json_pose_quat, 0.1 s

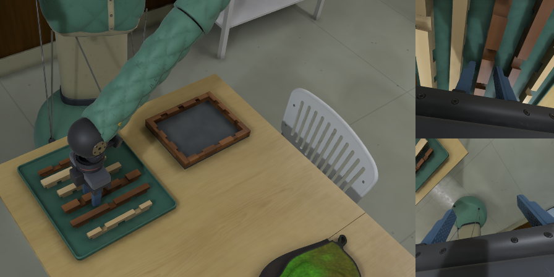R 590 -374 313, 0 0 -100, 0 -100 0, 110. L 826 -72 22, 0 0 -100, 91 43 0, 34. Camera 1646 -98 1120, -64 24 -73, 22 97 12
{"right": {"position": [0.590, -0.374, 0.313], "rotation": [0.000, 1.000, 0.000, -0.001], "gripper": 0.110}, "left": {"position": [0.826, -0.072, 0.022], "rotation": [0.000, 0.536, 0.844, -0.001], "gripper": 0.034}}

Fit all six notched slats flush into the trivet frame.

{"left": {"gripper": 0.000}}
